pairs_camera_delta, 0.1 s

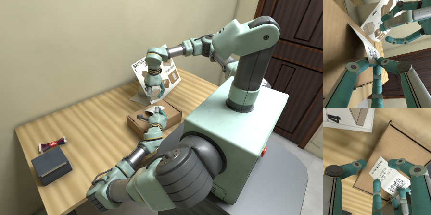R -49 -66 1082, -6 75 66, 63 54 -56, 50, tips 0 -33 147, 29 17 147, -28 16 146. L -12 22 1023, 9 -48 87, -14 -88 -46, 0, tips 0 9 147, 6 -3 147, -6 -3 147. Base. Camera 773, 1 -79 -62

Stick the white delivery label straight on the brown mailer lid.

R: position x=-22 y=+44 z=+7 rotation rx=+0.1 ry=+0.0 rz=+0.0 grip=-1 thumb thumb_x=+0 thumb_y=+0 thumb_z=+0 index index_x=+0 index_y=+0 index_z=-1 middle middle_x=+0 middle_y=+0 middle_z=+0 | L: position x=+0 y=+10 z=+8 rotation rx=-3.2 ry=+1.4 rz=-1.9 thumb thumb_x=+0 thumb_y=-7 thumb_z=-3 index index_x=-9 index_y=+5 index_z=-5 middle middle_x=+9 middle_y=+5 middle_z=-5 | base forward=+0 left=+0 turn_left=+0.0
